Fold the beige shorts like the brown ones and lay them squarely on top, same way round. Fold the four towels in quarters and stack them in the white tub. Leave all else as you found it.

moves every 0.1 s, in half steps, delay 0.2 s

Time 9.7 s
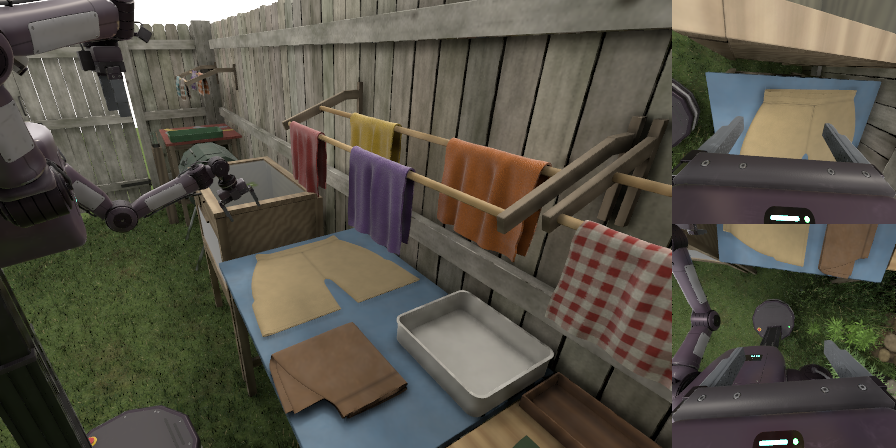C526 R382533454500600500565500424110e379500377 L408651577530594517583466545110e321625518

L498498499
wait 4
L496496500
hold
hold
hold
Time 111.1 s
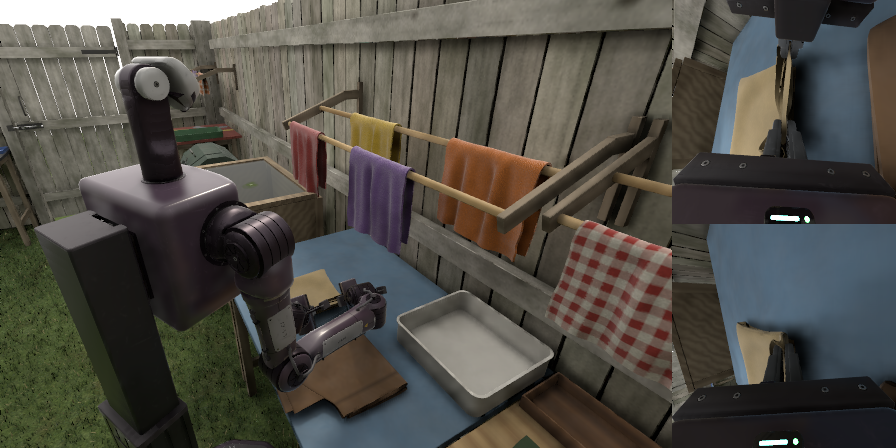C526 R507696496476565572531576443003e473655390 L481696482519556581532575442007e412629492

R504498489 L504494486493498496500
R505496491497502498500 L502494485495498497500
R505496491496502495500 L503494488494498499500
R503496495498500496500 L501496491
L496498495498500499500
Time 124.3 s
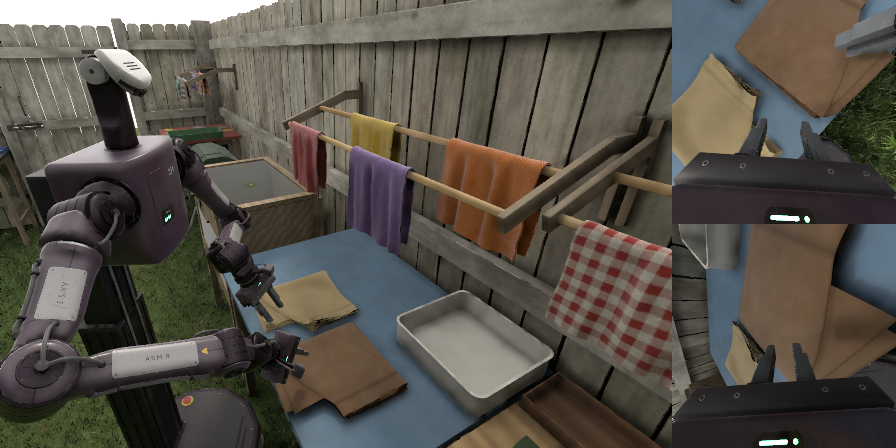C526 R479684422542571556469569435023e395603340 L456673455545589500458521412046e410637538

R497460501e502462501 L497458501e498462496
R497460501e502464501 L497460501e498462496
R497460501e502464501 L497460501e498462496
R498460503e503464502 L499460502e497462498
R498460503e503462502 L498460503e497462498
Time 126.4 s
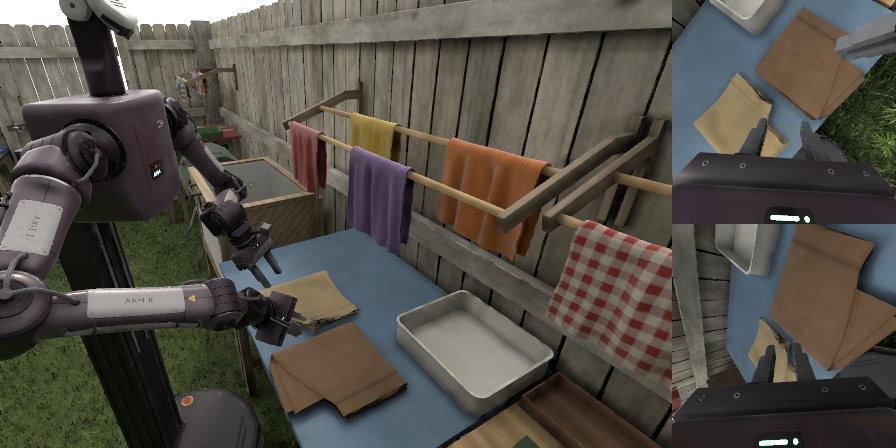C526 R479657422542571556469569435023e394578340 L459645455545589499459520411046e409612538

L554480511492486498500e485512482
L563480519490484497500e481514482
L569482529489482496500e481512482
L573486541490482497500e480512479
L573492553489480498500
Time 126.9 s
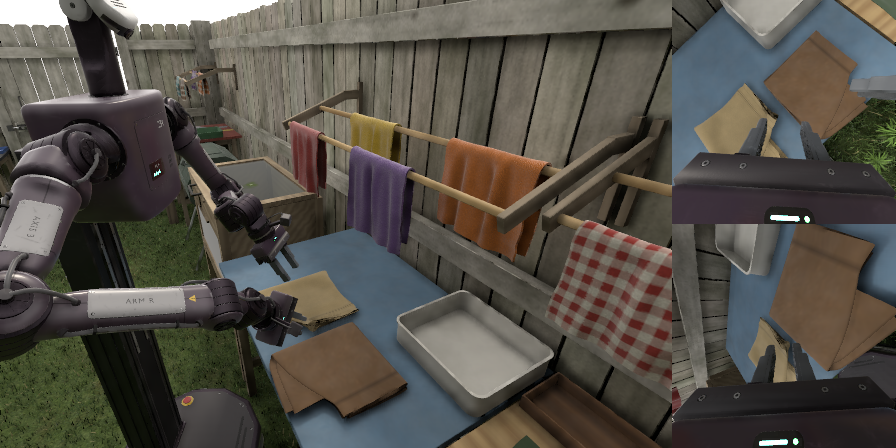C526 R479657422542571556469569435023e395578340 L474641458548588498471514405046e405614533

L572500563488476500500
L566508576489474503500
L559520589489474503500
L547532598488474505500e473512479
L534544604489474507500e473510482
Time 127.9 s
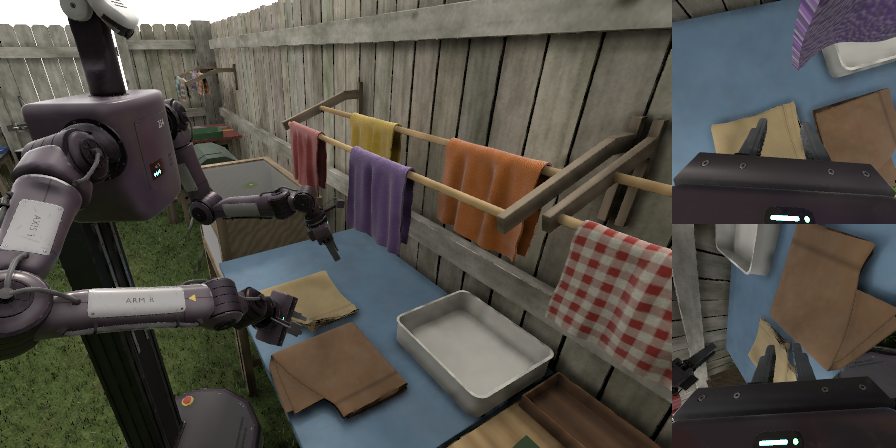C526 R479657422542571556469569435023e394578340 L501656504540592501517494402046e391620520

L456576586491478511500e479504492
L452572576491480511500e480502490
L451564564492484509500
L452556553493486508500
L457546542494488506500
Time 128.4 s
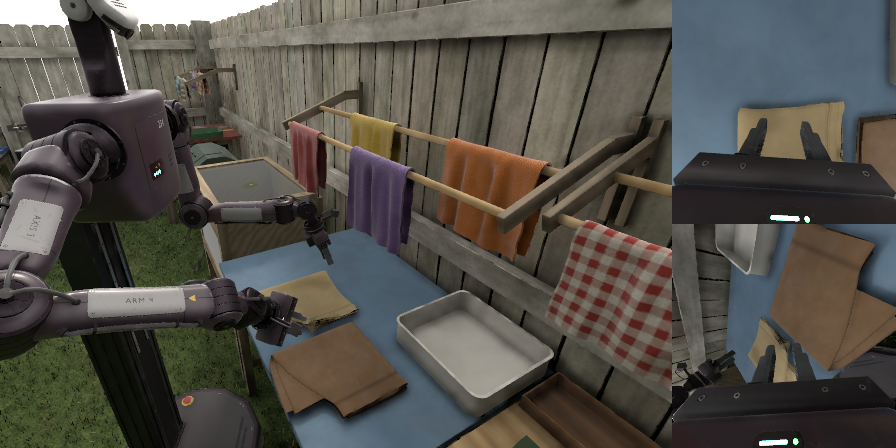C526 R479657422542571556469569435023e394577340 L491677527530595500538488408046e384621516

L463534531496490507500
L475522522498494503500
L486512512499496502500
hold
L496500502
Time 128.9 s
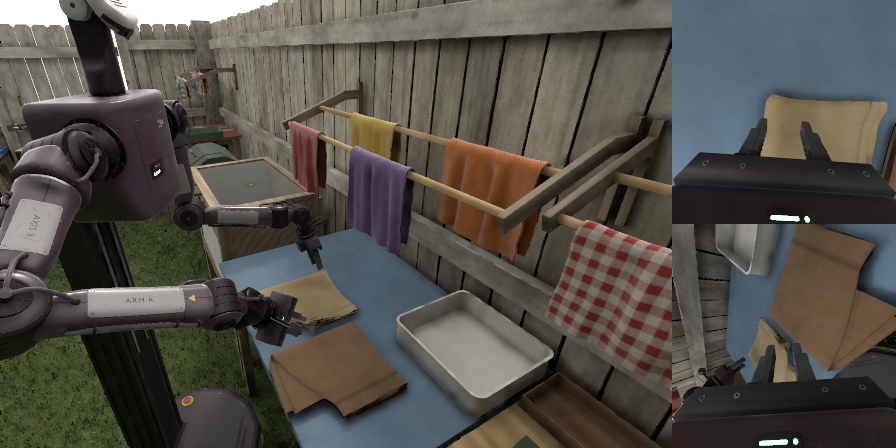C526 R479657422542571556469569435023e394578340 L482687536525597498547486413046e381622514

hold
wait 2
L499498497 B500501500
L501498494 B499502500
L502500492 B498504500
L503500490 B497507500
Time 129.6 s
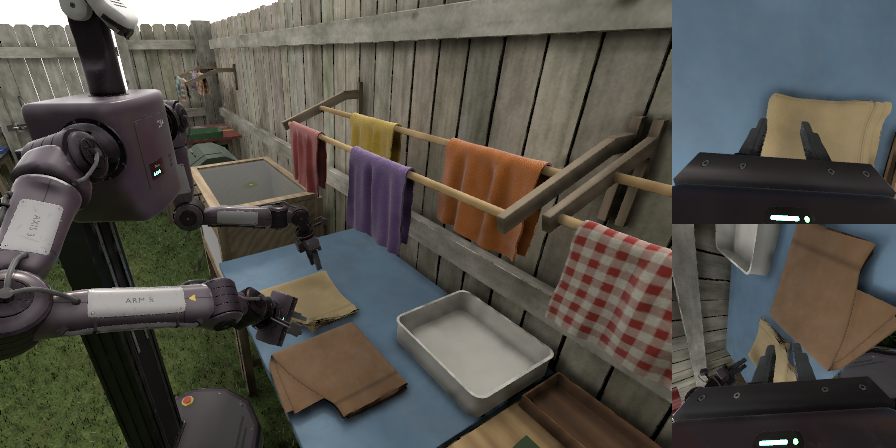C526 R479657422542571556469569435023e394578341 L482688535525597498548486413046e381622514

L505498487 B496509500
L506498485 B496510500
L508498482 B496510500
L512498477 B495511500
L511500474 B494513500
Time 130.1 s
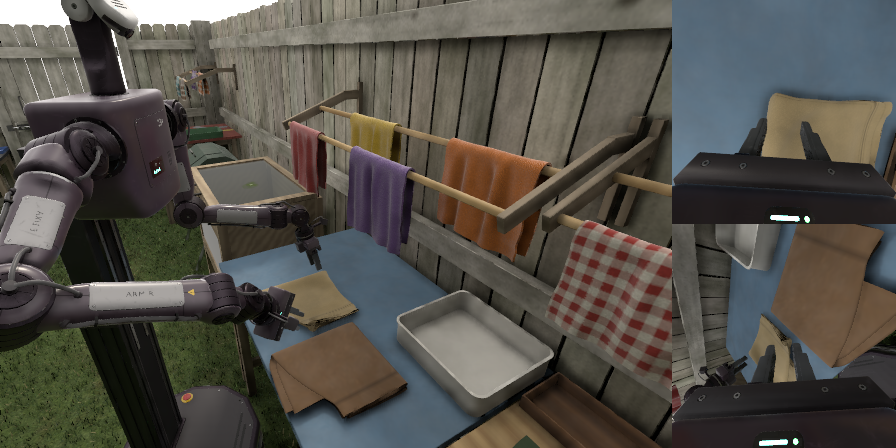C526 R476657427542571556469569435023e392578345 L481688536525597498547486413046e380621519

L509500473 B494514500
L510498476 B494514500
L513498475 B494514500
L512500472 B494515500
L512498472 B494515500
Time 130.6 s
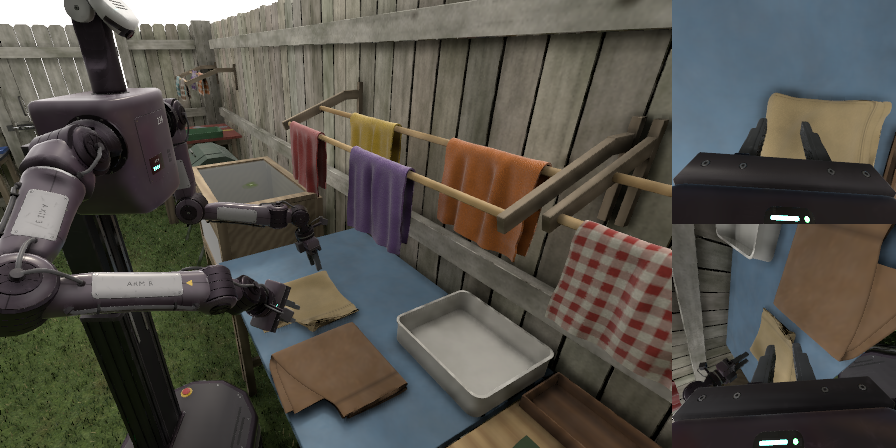C526 R473657434542571556469569435023e389577353 L481688536525597498548486413046e379621526

L511498474 B494514500
L511498474 B494513500
L510498476 B494513500
L509498477 B495512500
L507500481 B495510500
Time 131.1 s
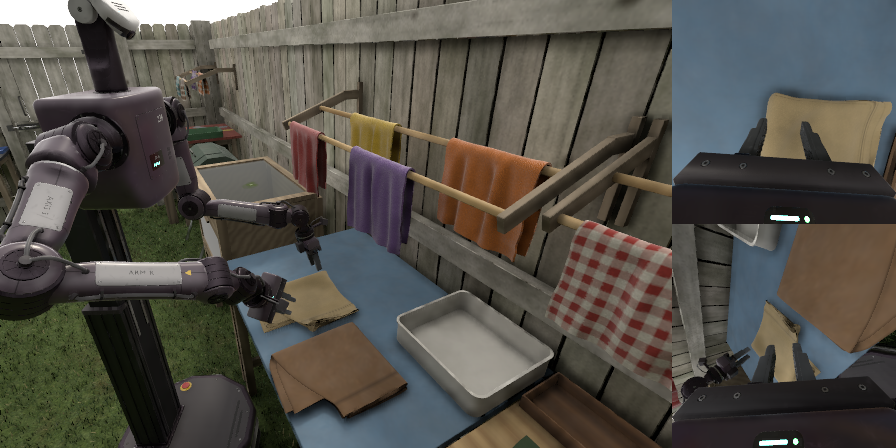C526 R469657441542571556469569435023e385577360 L482688535525597498548486413046e378621533

L507500483 B496509500
L506498485 B497508500
L504498489 B498506500
L502500492 B498504500
B498503500
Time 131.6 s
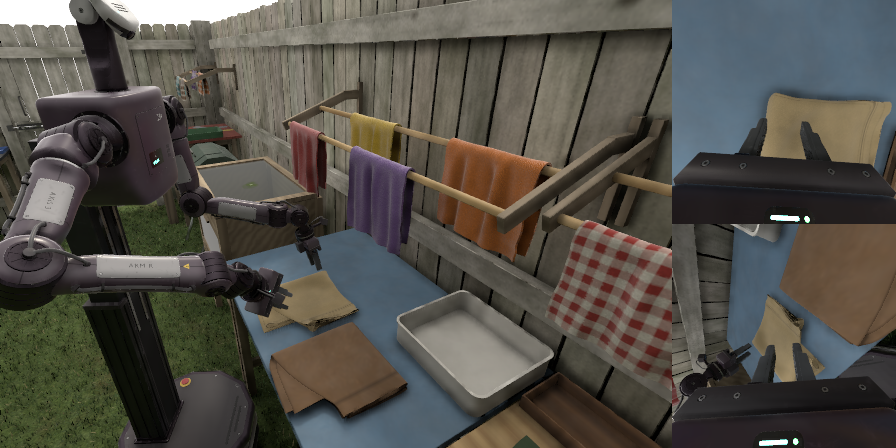C526 R467657446542571556469569435023e383578365 L482688536525597498547486413046e378620537

hold
L497498501
L497498501
hold
hold
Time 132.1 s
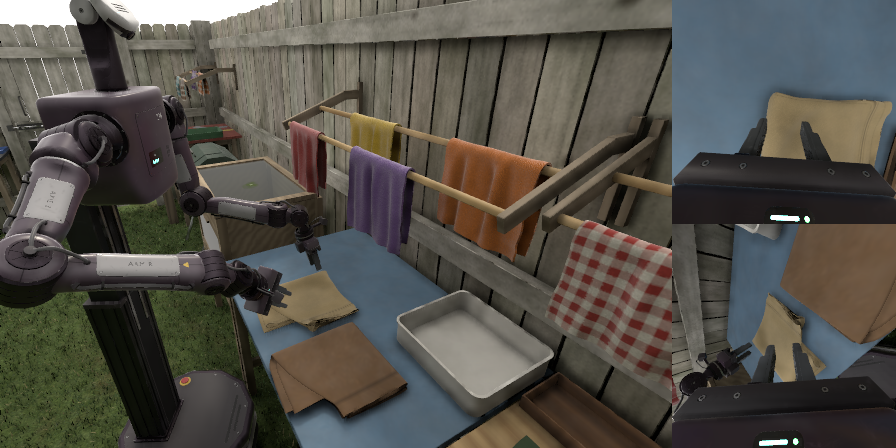C526 R467657447542571556469569435023e382577366 L481688535525597498547486413046e378620538

hold
R494500506498498499504
R485508526490492497500
R477518547481486496507 L499498502
R472524555478482494500 L501498503
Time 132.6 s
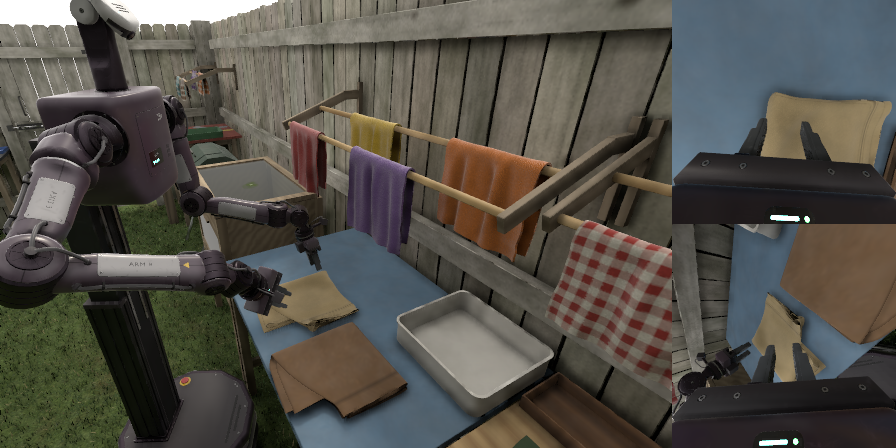C526 R465658449541573555472568432023e383579366 L481688535525597498547486413046e378620538

R471524557478480494508 L500500504500500500503
R471522557478480494500 L500500504
R469522556478482494500
R469524556477482496500
R470524554477482496505 L499498502
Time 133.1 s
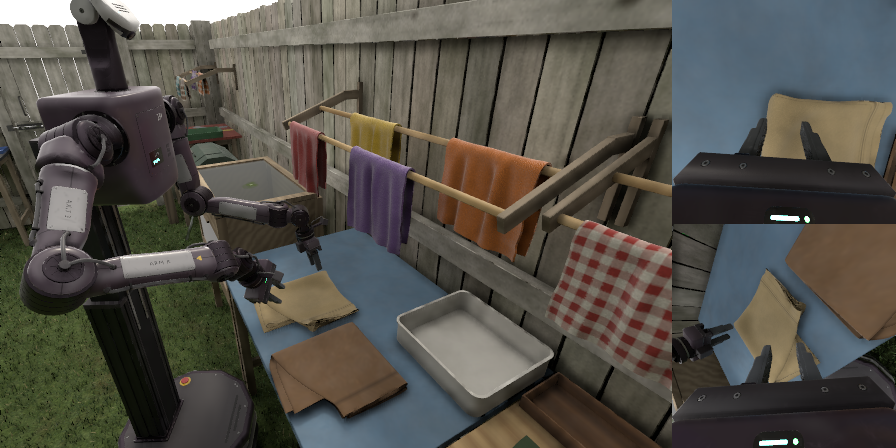C526 R458665464536581546489553416033e388588373 L482688536525597498547486413049e379620538

R472522555478480494500 L501498503
R472522555478480494503
R472522555478482494500e532530547
R472524555478482494503 L498498503500500500503
R472524555478482494500 L500498504
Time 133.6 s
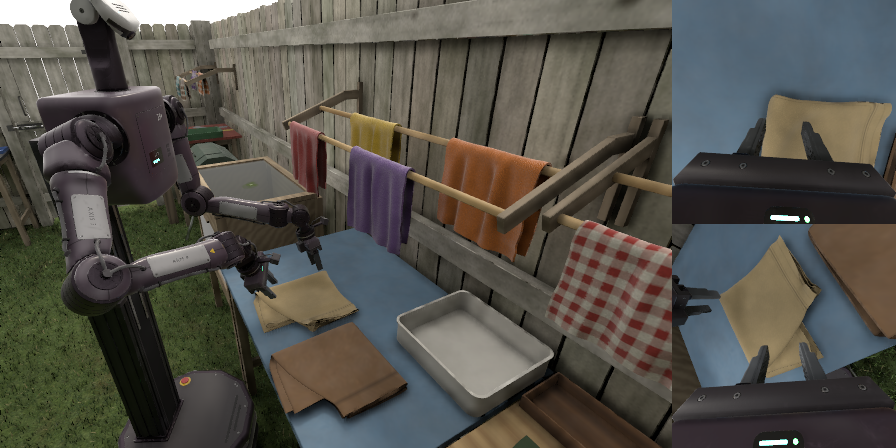C526 R451672479533588535507534406041e395598385 L482688536525597498547486413049e379620538

R470522554478480494503 L501498503498500499504
R471520553478480494500
R473522554477482496503 L499498502500500500500
R472522555477482496500
R473522554478482494503
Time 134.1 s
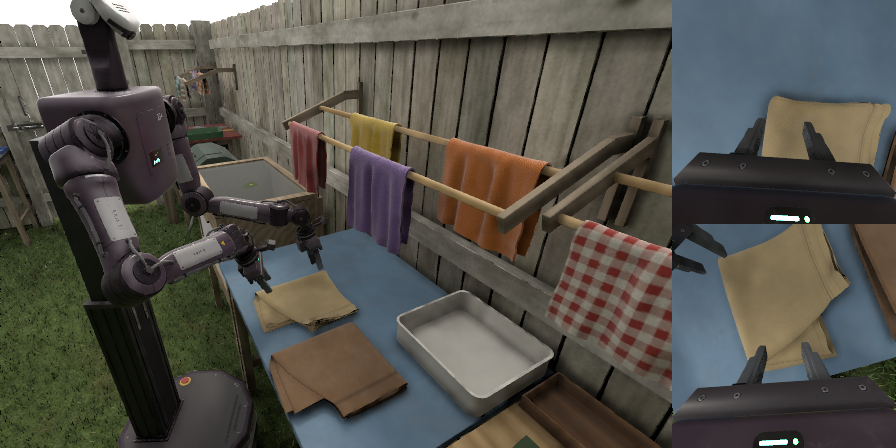C526 R443678494533592521526513404050e402606401 L482688537525597498547486413053e379620538

R473522554478482494500 L499500502
R473522554478480494503 L499498502500500500503
R473520554480480495500e520506577 L500498500
R474518547480484495500 L500498500
R483510529488490497500
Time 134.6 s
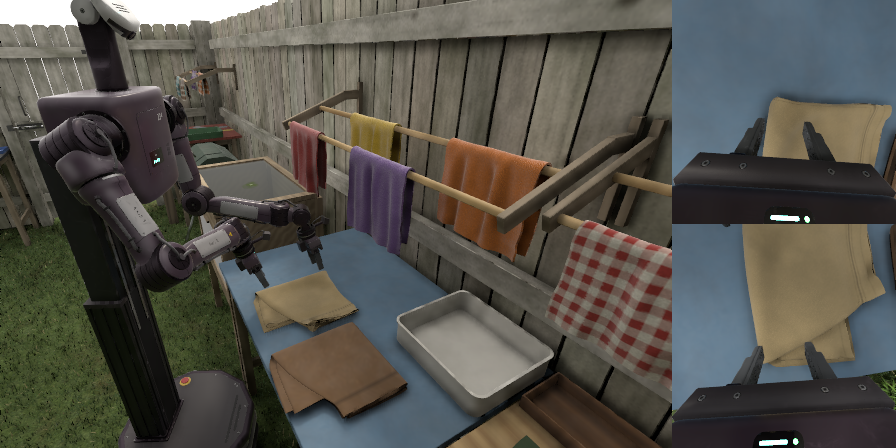C526 R437685509535593508543491410056e407610421 L483688537525597498547486413053e380620538

hold
hold
R499500497
hold
hold
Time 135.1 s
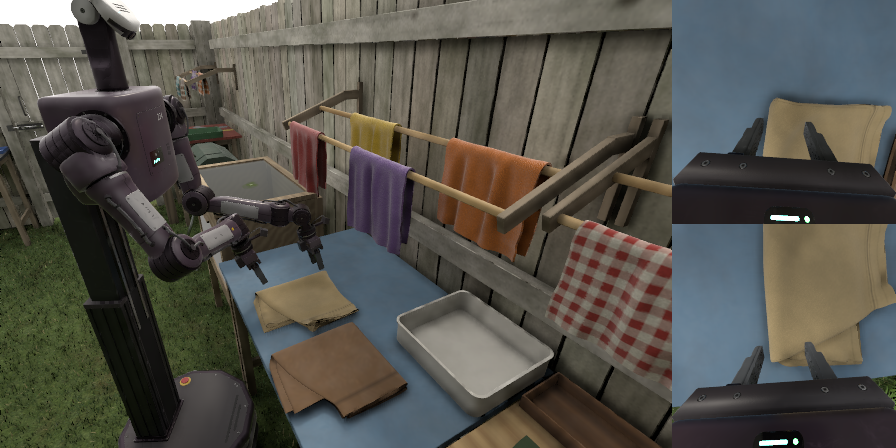C526 R435686512536593504547486413056e407610427 L483688537525597498547486413056e380620538

hold
R503522502 L494520499
R509546505 L490538497
R510550506 L493542496
R507540504 L495534497
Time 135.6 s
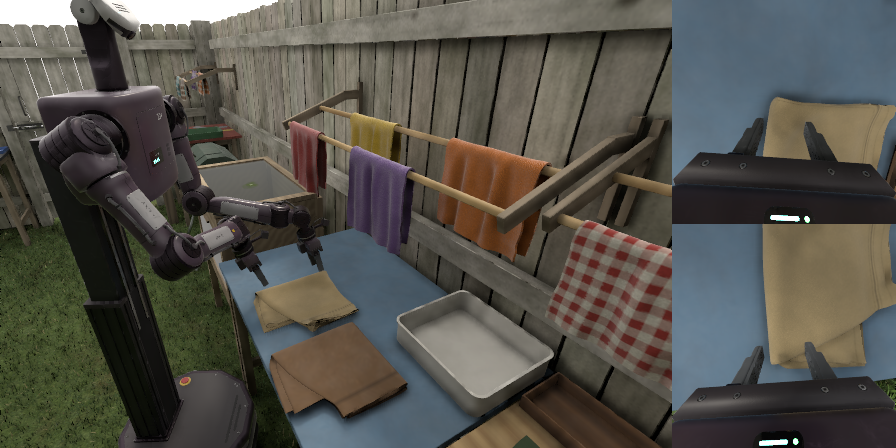C526 R436691513536593504547486413056e409609429 L482692537524597498547486413056e380620538

R503530502 L495528497
R500524500 L495522497
R498520499 L497518498
R498516499 L498516499
R498514499 L498514499
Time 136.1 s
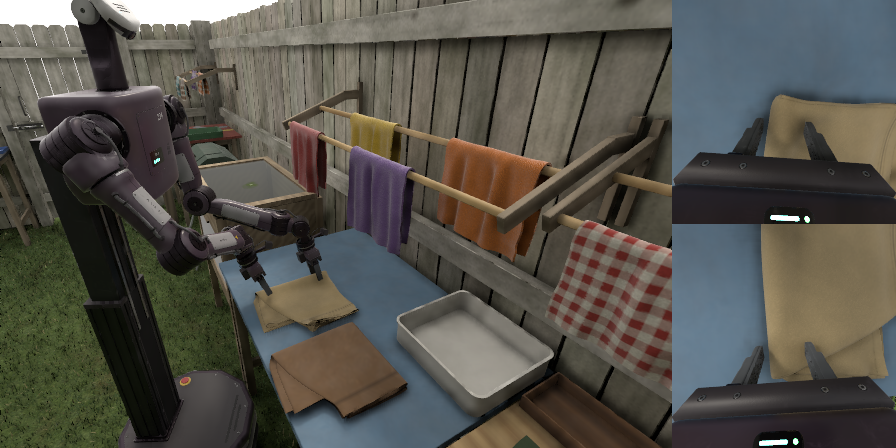C526 R437700514536593504547486413056e409609433 L481700536524597498547486413056e381619537

R498512499 L498512499
R498508499 L499508497
R498504499 L499504497
hold
hold
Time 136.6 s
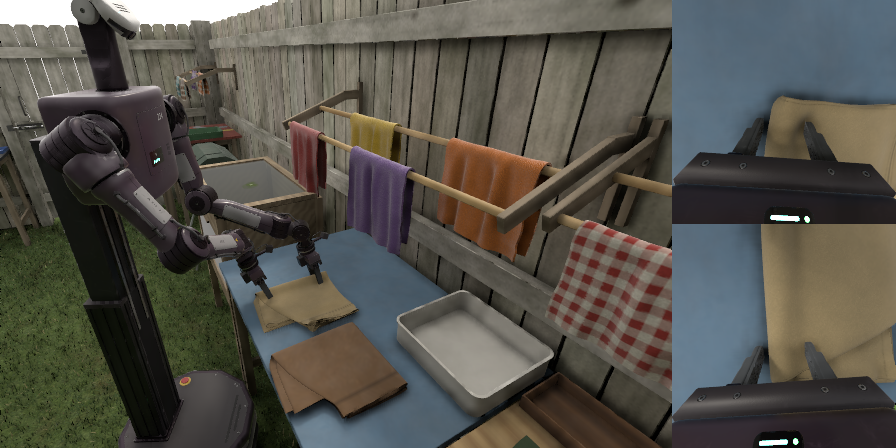C526 R437703514536593504547486413056e409609434 L482703536525597498547486413056e383619537

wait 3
R498500496
L498500496
R499500497
hold
hold
R498498499500500500496 L498498499500500500496
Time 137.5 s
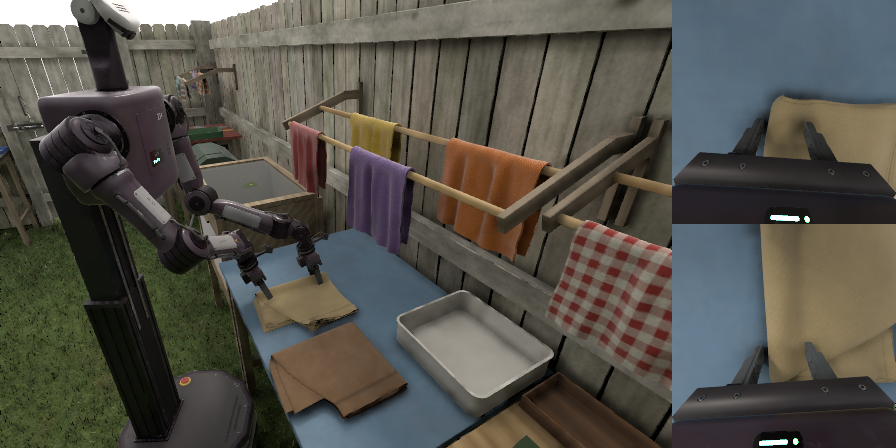C526 R437703514536593504547486413056e409609434 L481704536525597498547486413056e383619537

hold
hold
hold
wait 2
R498500499501500498496 L497498501500500500496
hold
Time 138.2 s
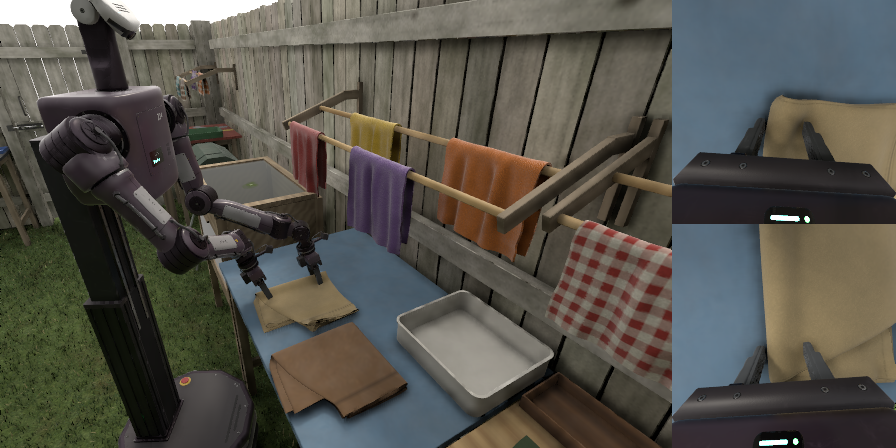C526 R437703514536593504547486413052e409609434 L482703536525597498547486413052e383619537

hold
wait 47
R498498499500500500495 L498500499501500498496
hold
hold
hold
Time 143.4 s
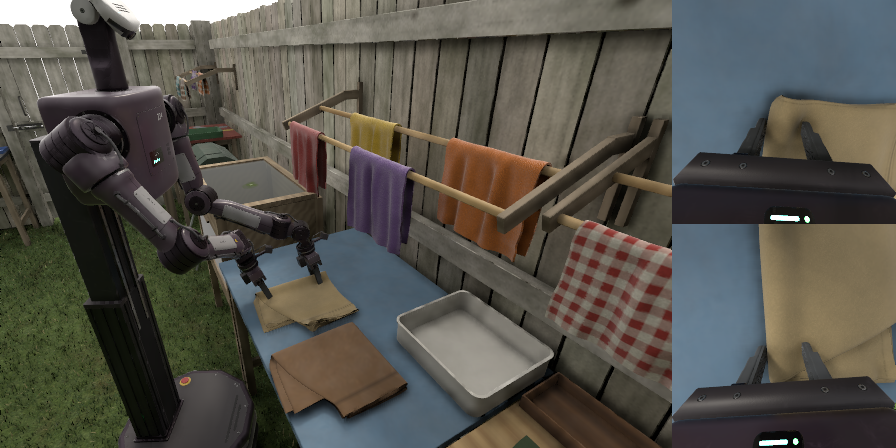C526 R437703514536593505547486413048e409609434 L482703536525597498547486413048e382619537

hold
hold
R498500499500500500496 L497498501500500500496
hold
hold
R497498501500500500496 L498498499500500500495
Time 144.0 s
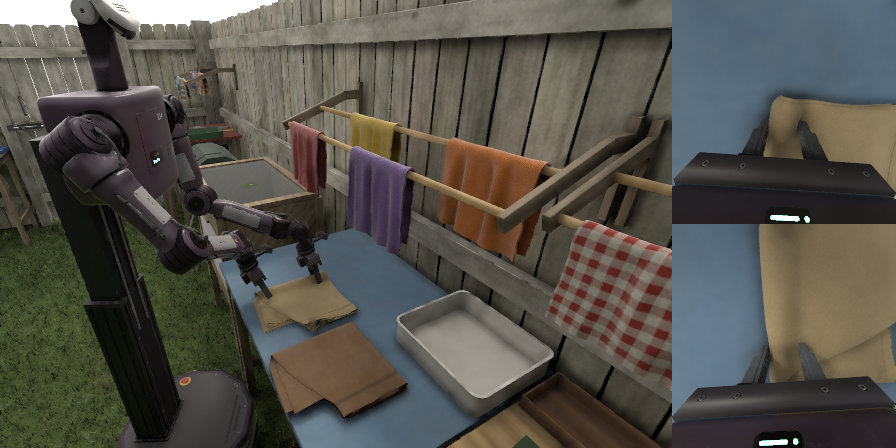C526 R437703513536593504547486413040e409609434 L481703536525597498547486413040e382619537

hold
hold
R498500499500500500496 L498500499502500501496
hold
L498500499500500500500
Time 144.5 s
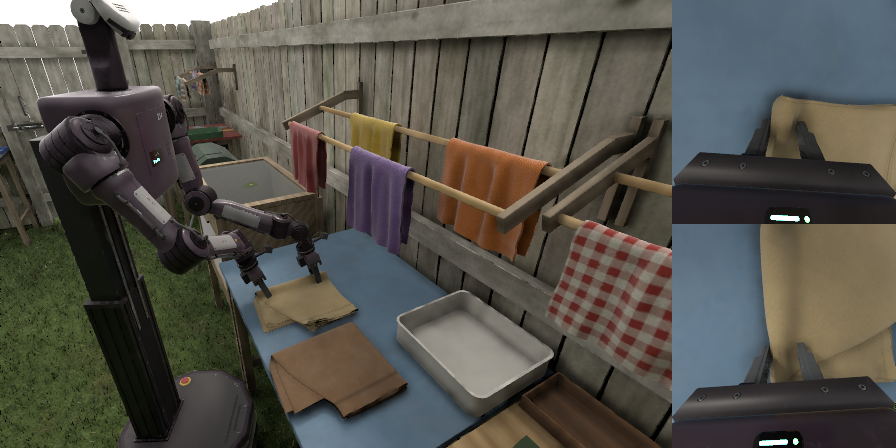C526 R437703514536593504547486413032e409609434 L481703536525597498547486413032e382619537

hold
hold
R498500499500500500496 L498498499500500500496
hold
R498498499500500500497
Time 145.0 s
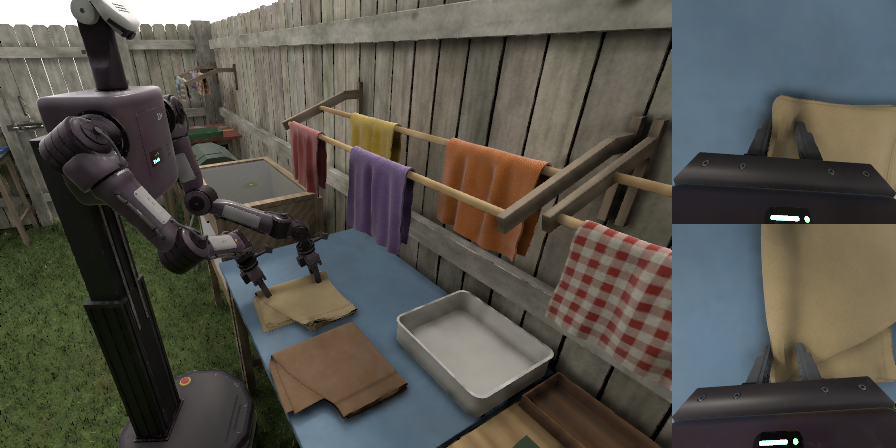C526 R437703514536593504547486413029e409609434 L481703536525597498547486413029e383619537

R498498499500500500495 L497500501500500500495
hold
hold
hold
R498500499500500500496 L498500499500500500496
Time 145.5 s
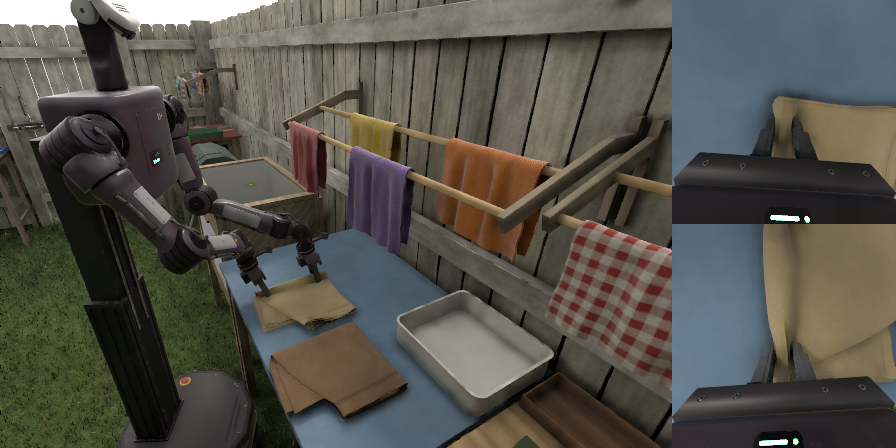C526 R437703514536593504547486413024e409609434 L481703536525597497547486413024e382619537

hold
hold
hold
R499500497500500500495 L498498499501500498495
hold
hold
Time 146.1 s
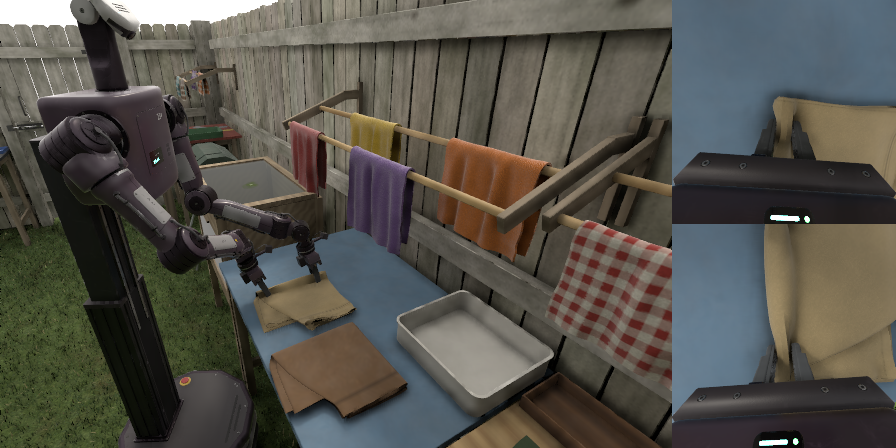C526 R437703514536593504547485413017e409609434 L481703536525597498547485413017e382619537

R499500497500500500495 L500500500502500501495
hold
L498500499500500500500
R499502497500500500493 L498500499500500500493
R499502497500500500493 L500500500500500500493
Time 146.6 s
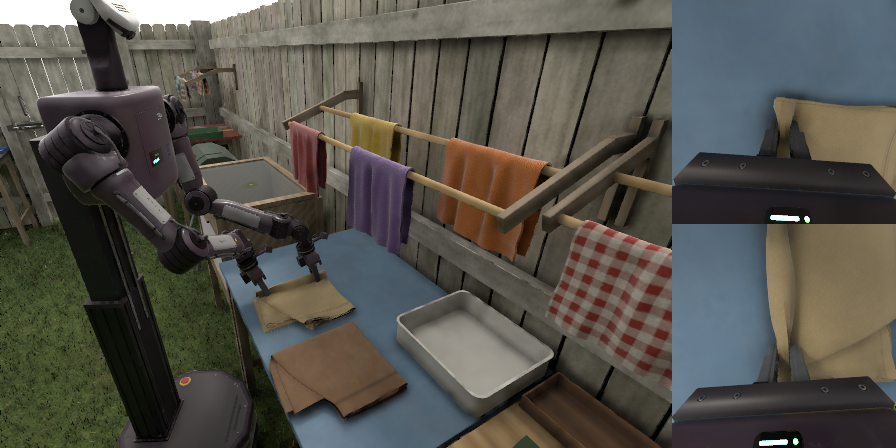C526 R437703514536593504547486413014e409609434 L481703536525597498547486413014e382619537

R499502497500500500494 L500500500500500500495
R499502497500500500494 L500502500500500500495
R499502497500500500494 L498502499500500500495
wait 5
L500502500e505502519
Re505498503 Le504502540
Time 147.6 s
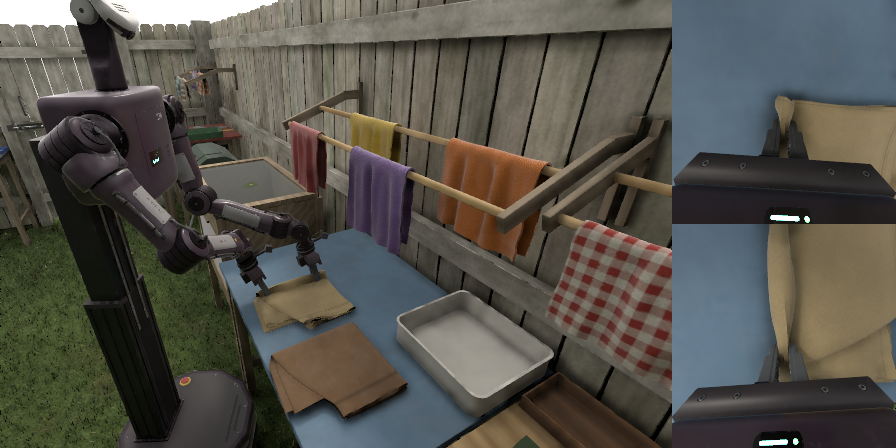C526 R437703514537593505547486413012e409609434 L481703536525597498547486413009e382619537

Le505500547
Le509498547
Le512494547
Le517492545
Le520490544
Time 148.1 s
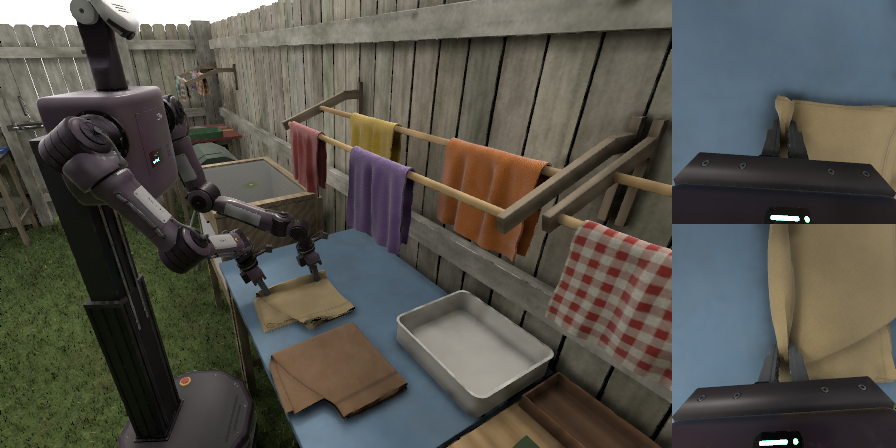C526 R437703514537593505547486413012e410609434 L481703536525597498547486413009e383619549

Le525486545
Le528482542
Le529480541
Le533478538
Le534476537
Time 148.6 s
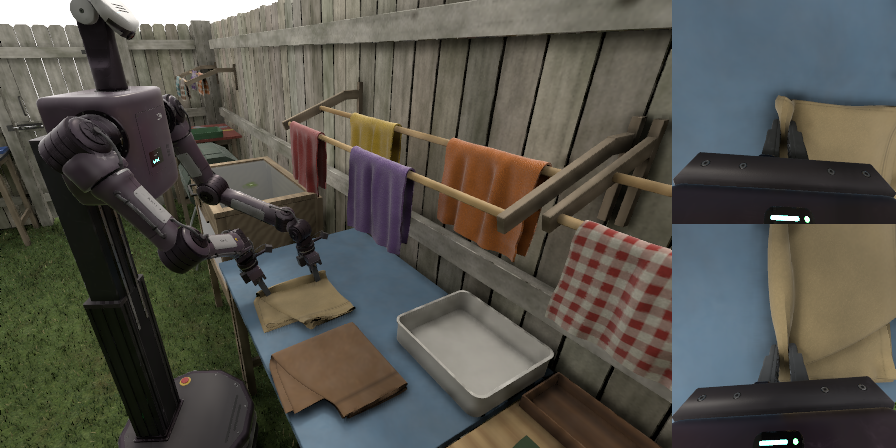C526 R437703514537593505547486413012e410609434 L482703536525597498547486413009e389616561

Le536474533
R499498495 L498498499e535474528
R501488491 L499486497e521482515
R504478489 L502476492e510492503
R506470485 L505470487
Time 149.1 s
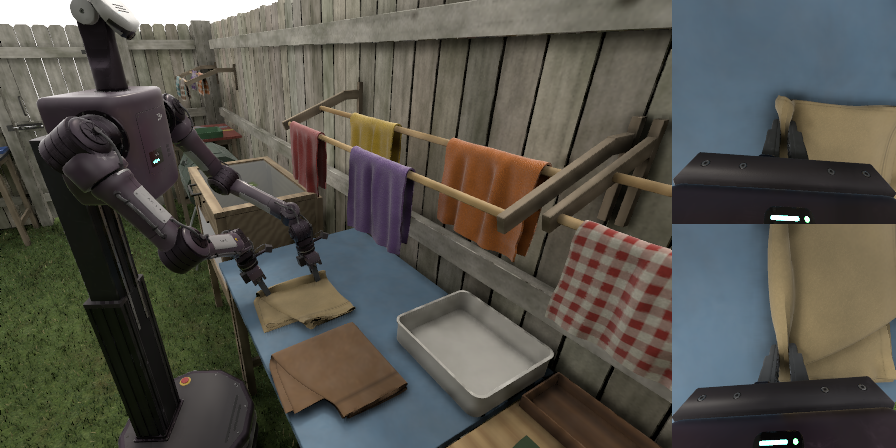C526 R437702514537593505547486413012e410609433 L482702536525597498547486413009e396610569

R505468484 L506466485
R507468481 L506464482
R507466481 L507464481
R508466479503500502500 L510464480503500502500
R510466476505500503500 L512462477505500503500
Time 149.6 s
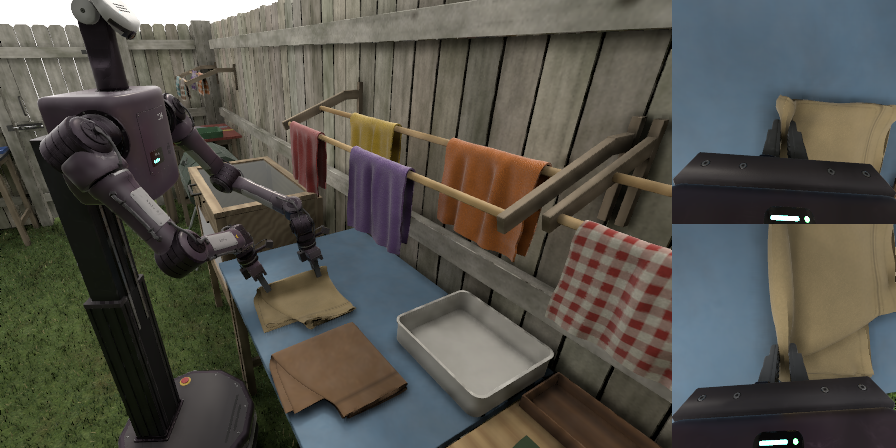C526 R440694510536593505547486413012e410608426 L483694533525597498547486413008e396610568

R513464470505500503500 L512462472505500503500
R512462468505500503500 L512460468506500501500
R513462466505500503500e497494461 L513460466506500501500
R514460464505500503500e498492464 L514460464505500503500
R515460463505500503500 L515460463505500503500
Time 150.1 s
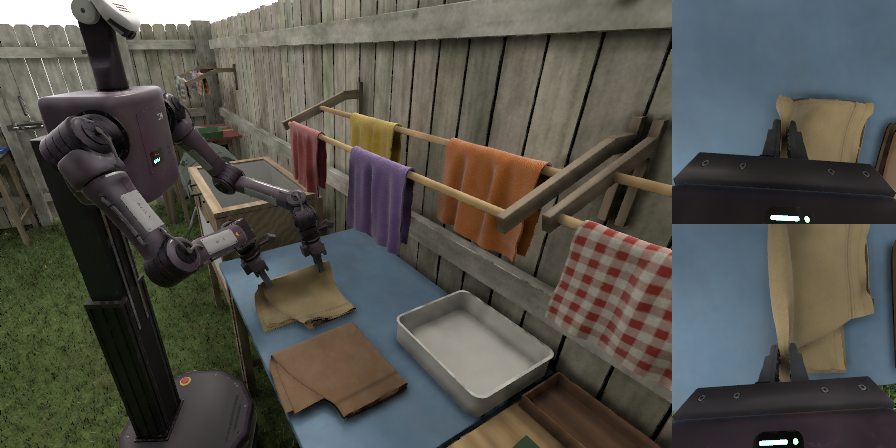C526 R443685502534594509548491413012e409607415 L487684525523597502547491412008e401609562

R514460462505500503500 L516458461505500503500
R514460462505502503500 L515458463505500503500
R514462462505502503500 L513458463505500503500
R514462464503500502500 L511460465506500501500
R513462466503500502500 L512460468506500501500
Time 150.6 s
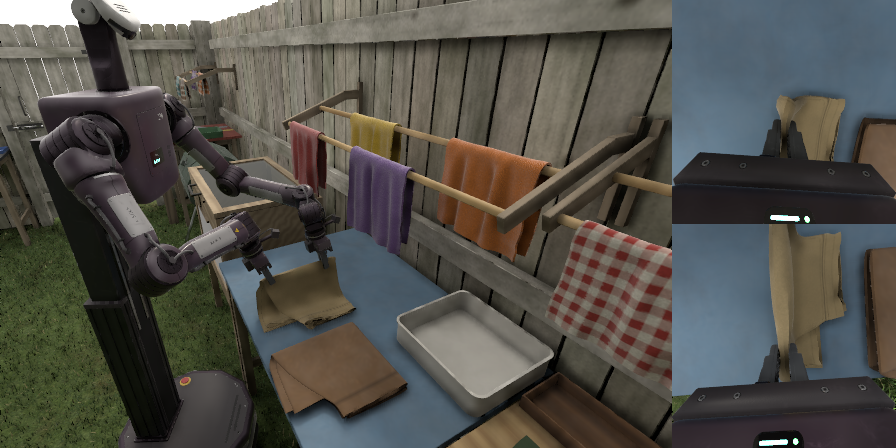C526 R448674492531594514547497412012e406605405 L492674515519598507548497412008e408607551

R509462468 L511462469
R509462468e506486482 L509460468e526478471
R509462468 L508460470
R508462470 L508460470
R507462469 L507462469
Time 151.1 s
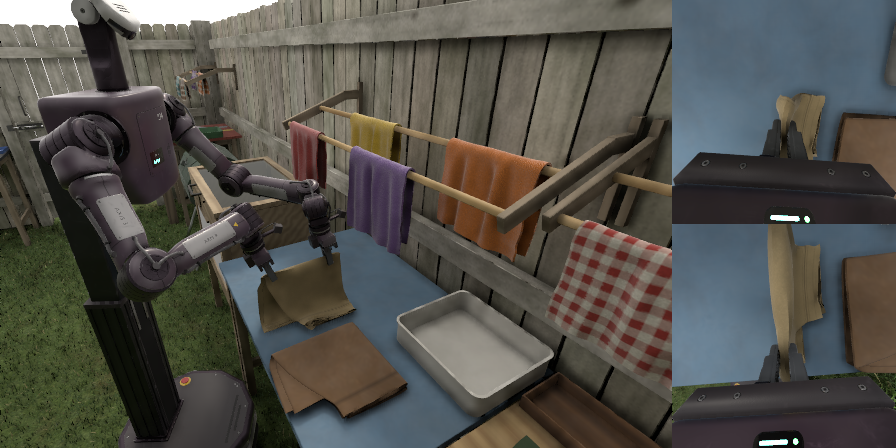C526 R452663483530594516547500412012e405602399 L495663506518598510548500412008e413602543

R507462469e518472478 L507460469
R507462469e525462473 L505460468
R505462468e525458470 L506460471
R504462470e522456471 L504462470
R503462472e519456472 L504462470
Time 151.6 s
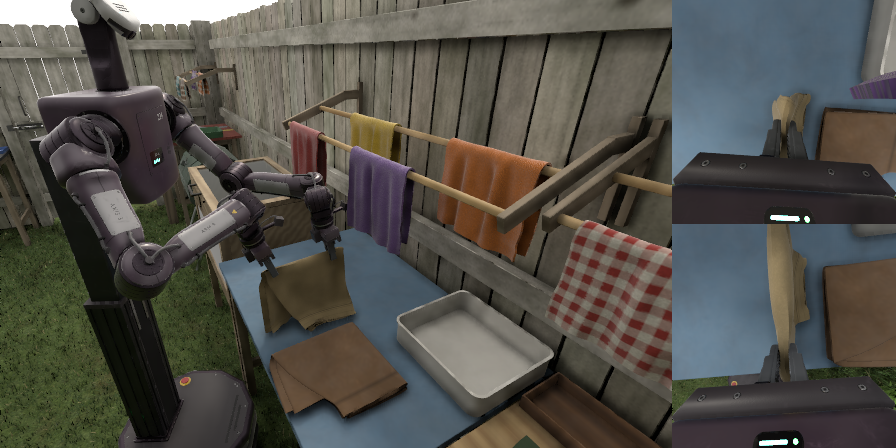C526 R454653474530594516547500412012e409594392 L498653497518598510548500412008e417598535

R503462472e516456470 L503460472
R501462470e513454470 L500462472
R501462470e509454473 L501460470
R500462472e506456474 L500460472
R500462472e504456474 L500462472
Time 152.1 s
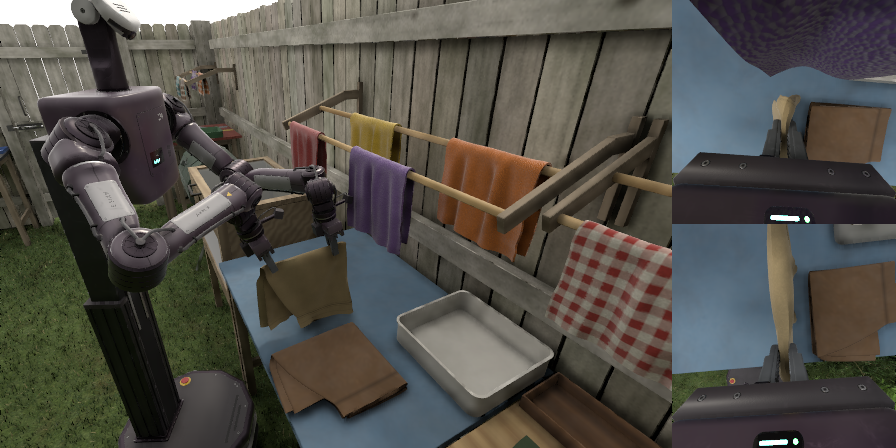C526 R456643465530594516547500412012e413582384 L500643488518598510548500412008e419594528

R500468477e503458476 L500468477
R498482487 L497480489
L496492500
hold
hold
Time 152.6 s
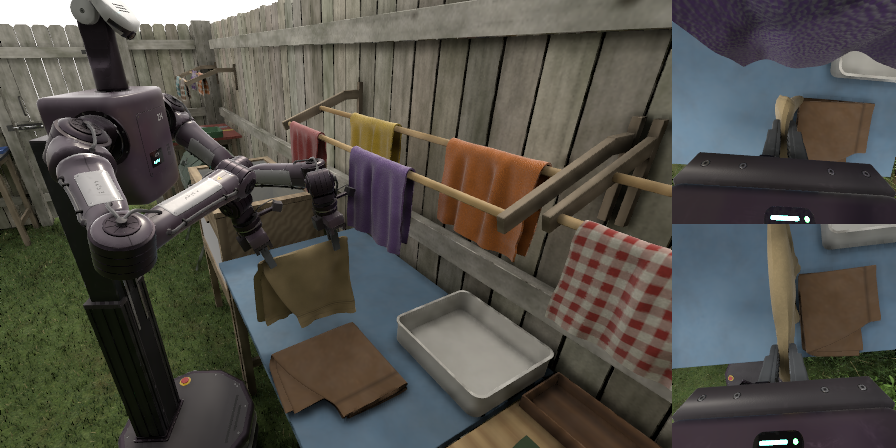C526 R456636459530594516547500412012e413574379 L500636482518598510548500412008e420591524

hold
hold
L495496504
R496496502
hold
